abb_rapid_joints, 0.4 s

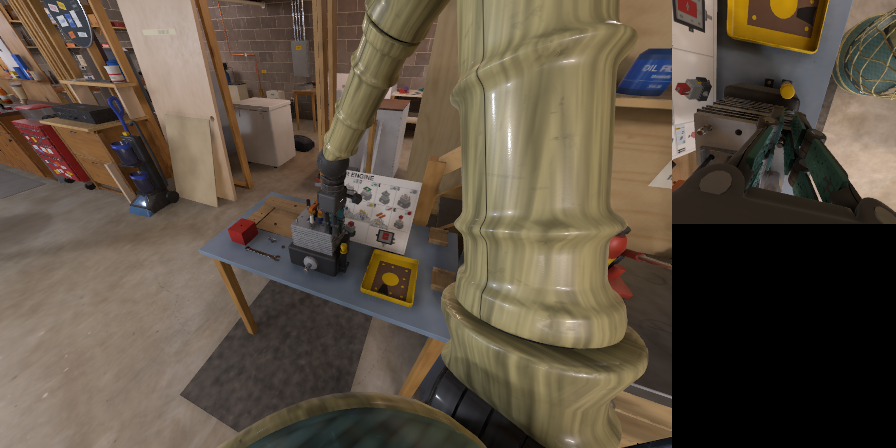R joints 156 11 -8 120 -11 -35 -33, 615 -345 214, 0 0 -100, -50 87 0, 12. Torso joints 601. Base. Head -32 38. Camera 123 -46 682, 67 -42 -62, -53 -85 0
MoveAbsJ [155.8,10.6,-8.2,120.1,-10.8,-34.6,-32.7], vmax, fine, tool0;
g_MoveTo 11.9;
Set_torso [601.2];
Set_base [0.0,0.0,0.0];
Set_head [-32.1,38.0];

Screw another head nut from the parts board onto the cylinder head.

MoveAbsJ [156.2,10.7,-8.2,120.0,-11.0,-35.0,-32.9], vmax, fine, tool0;
g_MoveTo 26.9;
Set_base [-0.1,0.0,0.0];
Set_head [-31.9,37.9];
